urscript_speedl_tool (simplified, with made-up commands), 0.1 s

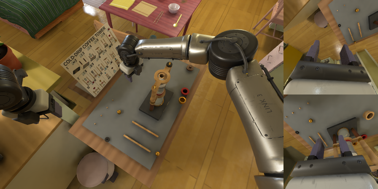R -43 565 390, 1 100 0, 68 0 73, 44. L -301 423 143, 0 100 0, 96 0 28, 61. Base. Head -15 63. Camera 839, 0 89 45, 100 0 0

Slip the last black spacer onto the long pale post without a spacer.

right: speedl(in_tool([0.054, -0.208, 0.154, -0.01, -0.02, -0.15]), a=5)
right: rq_move(136)
left: speedl(in_tool([0.000, 0.000, 0.000, 0.00, 0.00, 0.00]), a=5)
left: rq_move(90)
set_base([0.000, 0.000, 0.00])
set_head([0.00, 0.00])
